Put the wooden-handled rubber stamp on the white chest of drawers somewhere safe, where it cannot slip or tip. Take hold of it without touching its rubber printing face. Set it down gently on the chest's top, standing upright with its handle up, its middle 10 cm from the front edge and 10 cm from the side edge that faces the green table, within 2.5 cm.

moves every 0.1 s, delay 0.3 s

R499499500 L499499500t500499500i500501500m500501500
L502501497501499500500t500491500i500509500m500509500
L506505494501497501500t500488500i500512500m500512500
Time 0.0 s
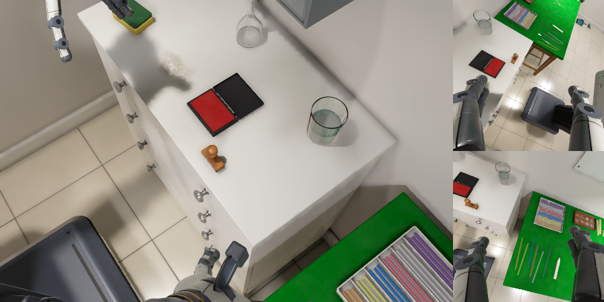C564 R508653275548580535580477444126t500425646i512574647m488574647e456614255 L442654382541578453449477417126t500575645i512426647m488426647e399615395

L512510488502494502500t500489500i500511500m500511500
L517514484503491502500t500492500i500511500m500511500
L522519479505488502500t500493500i500511500m500511500
L526524476506486503500t500494500i500511500m500511500
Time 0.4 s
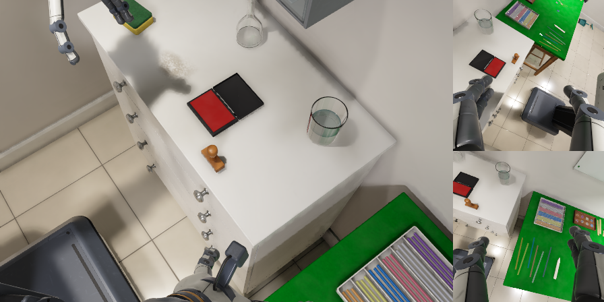C564 R508653275548580535580477444126t500425646i512574647m488574647e456614255 L445656380542579456453477415109t500564646i512437647m488437647e401616391

L529527474507485504500t500494500i500511500m500511500
L530528474507485504500t500494500i500504500m500504500
L530530475506484504500t500493500i500504500m500504500
L530531477506484503500t500492500i500504500m500504500
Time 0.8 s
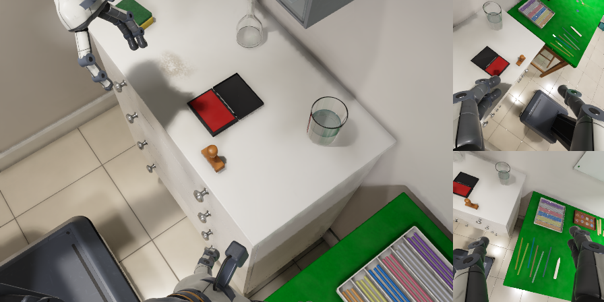C564 R508653275548580535580477444126t500425646i512574647m488574647e456614255 L456666371545584470470483406089t500556646i512450647m488450647e407622377

L530532479507484503500t500499500i500503500m500503500
L529534480507485504500t500487499i500513499m500513499
L527535483506485504500t500498500i500501500m500501500
L525534486506486503500t500498500
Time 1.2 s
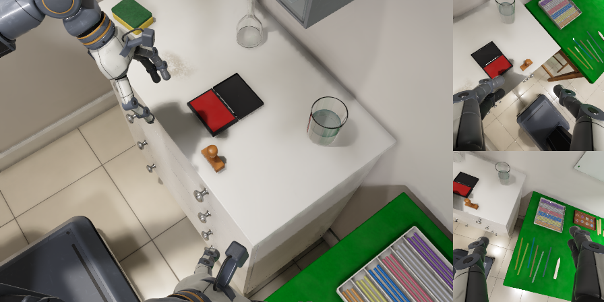C564 R508653275548580535580477444126t500425646i512574647m488574647e456614255 L468679362544589488493490401077t500549646i512455647m488455647e418630361

L521531490505489502500t500502500
L516527494503493501500i500498500m500498500
L511521498501496500500
L506514500
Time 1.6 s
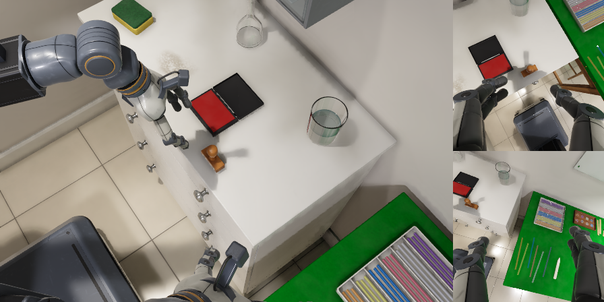C564 R508653275548580535580477444126t500425646i512574647m488574647e456614255 L479694356540591504512499401071t500545646i512457647m488457647e430640349

L503508501500500500500
hold
hold
hold
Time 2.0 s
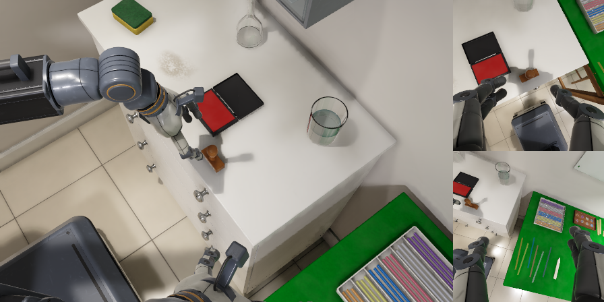C564 R508653275548580535580477444126t500425646i512574647m488574647e456614255 L483701356540592506516500401072t500545646i512456647m488456647e433645348

hold
hold
L499498500
L498497500
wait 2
L500500500i500501500m500501500
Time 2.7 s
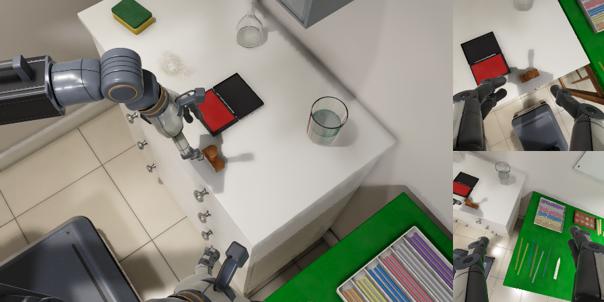C564 R508653275548580535580477444126t500425646i512574647m488574647e456614255 L483701356540592506515500401072t500545646i512456647m488456647e433646348

L502505500t500491500i500509500m500509500
L505511499t500499500i500501500m500501500
L508519499t500495499i500504499m500504499
L510525499t500495500i500506500m500506500
L511525500t500488500i500512500m500512500
